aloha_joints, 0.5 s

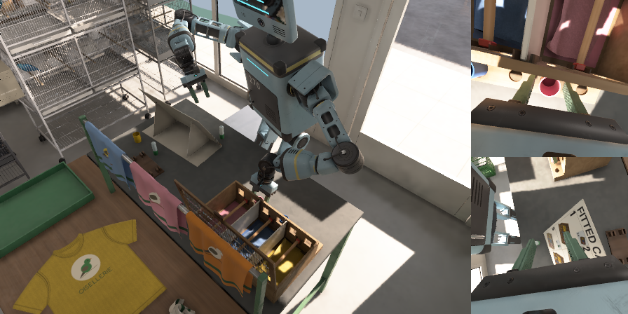R joints 119 52 -100 124 118 -61 -37, 347 -112 307, -11 51 -85, 98 22 0, 56. L joints 73 77 -96 128 48 -64 78, 330 366 50, 21 6 -98, 27 -96 0, 55. Torso joints 496. Base. Camera 880 1077 1242, -36 -60 -72, -86 51 0
[1.279, 1.347, -1.683, 2.225, 0.842, -1.118, 1.359, 0.50, 2.072, 0.916, -1.744, 2.171, 2.055, -1.061, -0.651, 0.51, 0.496, 0.000, 0.000, 0.000]

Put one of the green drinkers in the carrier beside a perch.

[1.335, 1.394, -1.627, 2.286, 0.947, -1.190, 1.304, 0.50, 2.014, 0.897, -1.796, 2.251, 1.916, -1.054, -0.669, 0.48, 0.496, 0.000, 0.000, 0.000]
